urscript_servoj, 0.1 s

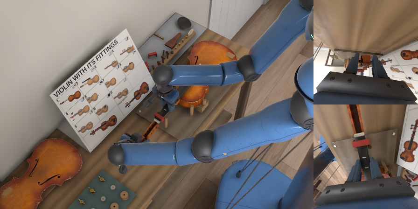R joints -22 20 82 -6 -107 135, 509 -67 942, -6 -12 -99, 91 -42 0, 28. L joints 3 36 36 44 -88 -122, 580 89 907, -16 -70 -70, 94 -32 11, 39. Torso joints 802. Base. Camera 309 904 2378, 14 -55 -82, -98 -22 -2
servoj([-0.3800, 0.3451, 1.4234, -0.0971, -1.8694, 2.3636]) # right
rq_move(179) # right
servoj([0.0560, 0.6336, 0.6241, 0.7635, -1.5417, -2.1327]) # left
rq_move(151) # left
set_torso([0.802])
set_base([0.000, 0.000, 0.0000])

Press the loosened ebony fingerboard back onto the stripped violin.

servoj([-0.3790, 0.3442, 1.4032, -0.0944, -1.8468, 2.3631]) # right
rq_move(201) # right
servoj([0.0545, 0.6442, 0.6048, 0.7601, -1.5413, -2.1332]) # left
rq_move(253) # left
set_base([0.000, 0.000, -0.0001])
